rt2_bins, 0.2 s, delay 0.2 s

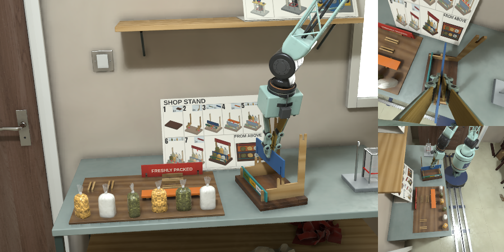R 163 -624 164, -6 -29 -96, -98 21 0, 5. Base. Camera 1064 609 743, -41 -86 -31, -90 44 -3

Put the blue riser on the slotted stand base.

0 128 128 118 128 128 128 255 128 128 128
